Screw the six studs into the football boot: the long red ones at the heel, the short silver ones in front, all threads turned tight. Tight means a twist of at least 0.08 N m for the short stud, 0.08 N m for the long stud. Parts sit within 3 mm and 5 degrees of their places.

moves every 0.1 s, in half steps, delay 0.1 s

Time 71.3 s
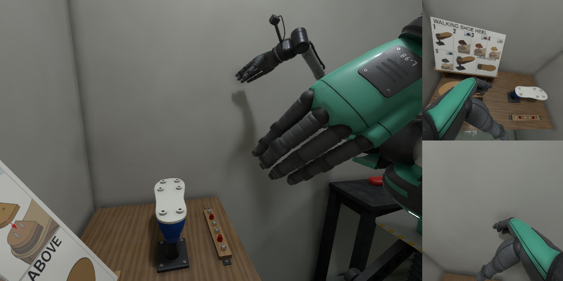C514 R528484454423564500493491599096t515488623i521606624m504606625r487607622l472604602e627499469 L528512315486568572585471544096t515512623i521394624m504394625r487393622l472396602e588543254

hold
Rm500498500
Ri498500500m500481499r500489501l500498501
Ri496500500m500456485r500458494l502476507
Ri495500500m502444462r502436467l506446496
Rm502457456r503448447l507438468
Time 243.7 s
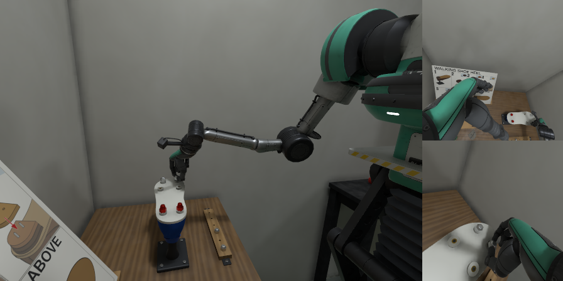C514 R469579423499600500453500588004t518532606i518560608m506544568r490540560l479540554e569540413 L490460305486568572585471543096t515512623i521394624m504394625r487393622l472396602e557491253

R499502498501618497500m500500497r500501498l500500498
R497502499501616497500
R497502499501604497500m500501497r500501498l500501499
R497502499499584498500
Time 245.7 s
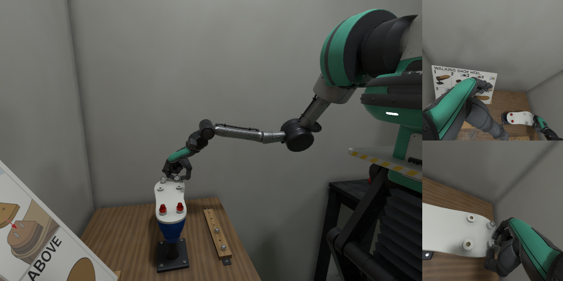C514 R469580423500600502401500517009t517529606i518564607m506543573r490540565l479539559e577536430 L490460306486568572585471543096t515512623i521394624m504394625r487393622l472396602e557491253

R499500503498496501500i500496501r500500501
Rt500501500i499500500
R501500502498516501500t500499500i500499500
R501500502500538500500t500500499i500497498m500500499r500500499
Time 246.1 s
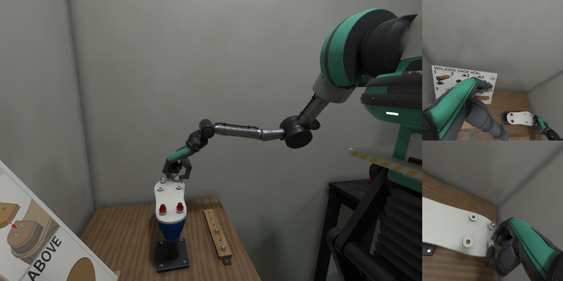C514 R469580423500600501401500513005t518532606i518562608m506543574r490540566l478539559e577534434 L490460306486568572585471543096t515512623i521394624m504394625r487393622l472396602e557491253

R500500500500566500500t500503498i501493497m500500497r500500497l501500498
R502500499500592500500t501506497i502492496
R501500497500608500500m500500497r500500497l501501497
R500498496502614499500t500507498i501492497m500500497r500500497l501500497
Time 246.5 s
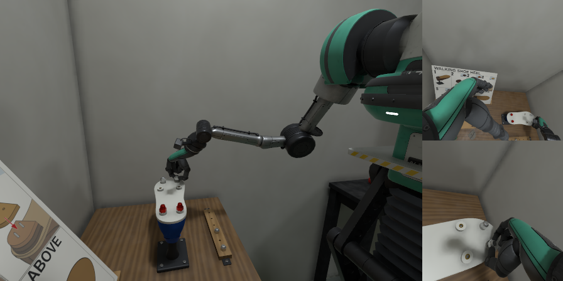C514 R469580424500600500422500563005t518532606i518560607m506543571r490540563l479539558e575539422 L490460306486568572585471543096t515512623i521394624m504394625r487393622l472396602e557491253

R500498496502616499500m500500497
R498500496502614499500m500500497r500500497l500500498e409470423
R496500497501614497500t501507497m500500497r500500497l500500498
R497500499501614497500
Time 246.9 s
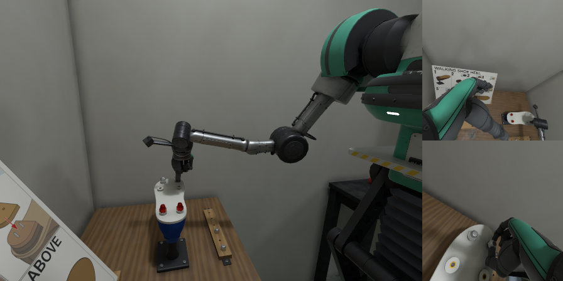C514 R470580423499600500496500600004t517532606i518560608m506543568r490540560l479539555e559538403 L490460306486568572585471543096t515512623i521394624m504394625r487393622l472396602e557491253

R496500497502602499500m500500497r500501497l500501498
R496500500502582499500
R496500500500554500500t501503498i501496498m500500499r500500499l500500499
Rt500499500i500499500m500500502r500499501l500499501
